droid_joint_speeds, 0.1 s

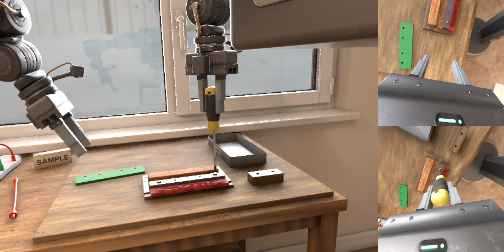R joints 113 1 -125 110 -51 11 -90, 448 -47 946, 0 0 -100, -96 -27 0, 33. L joints 81 34 -92 74 -72 22 19, 559 221 885, -18 -45 -88, -93 36 0, 56. Torso joints 752. Camera -40 326 1048, 82 -52 -23, -54 -84 -5

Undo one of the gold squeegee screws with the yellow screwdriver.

[-0.12, 0.09, 0.17, -0.05, -0.22, -0.04, 1.49, 0.99, 0.00, -0.01, 0.00, -0.01, 0.00, 0.00, 0.00, 0.49, 0.000]
